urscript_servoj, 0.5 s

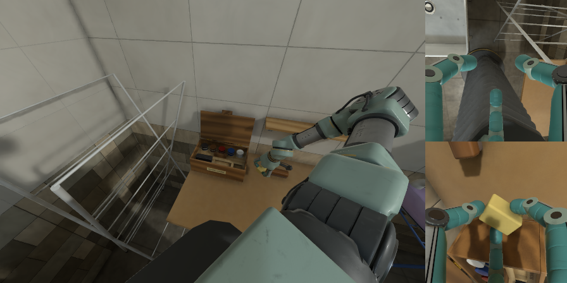R joints -18 100 -35 113 -146 38 140, 300 -565 88, 27 -17 -95, 9 98 -15, 36, tips 0 -25 146, 24 14 146, -22 13 146. L joints 146 65 -102 129 -103 123 2, 332 298 515, 26 0 -97, 91 -34 24, 55, tips 0 35 147, 30 -18 147, -31 -18 147. Torso joints 497. Base. Head -38 42. Camera 90 -53 719, 58 -46 -67, -61 -79 0
servoj([-0.3087, 1.7442, -0.6175, 1.9789, -2.5529, 0.6566, 2.4351]) # right
rq_move(190) # right
set_thumb([0.000, -0.025, 0.146]) # right
set_index([0.024, 0.014, 0.146]) # right
set_middle([-0.022, 0.013, 0.146]) # right
servoj([2.5500, 1.1266, -1.7724, 2.2440, -1.7990, 2.1500, 0.0328]) # left
rq_move(157) # left
set_thumb([0.000, 0.035, 0.147]) # left
set_index([0.030, -0.018, 0.147]) # left
set_middle([-0.031, -0.018, 0.147]) # left
set_torso([0.497])
set_base([0.000, 0.000, 0.0000])
set_head([-0.6618, 0.7346])

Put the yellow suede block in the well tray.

servoj([-0.2807, 1.9260, -0.7406, 2.0639, -2.5314, 0.3726, 2.3196]) # right
rq_move(217) # right
set_thumb([0.000, -0.022, 0.145]) # right
set_index([0.018, 0.011, 0.144]) # right
set_middle([-0.015, 0.010, 0.144]) # right
rq_move(156) # left
set_base([0.000, 0.000, 0.0002])
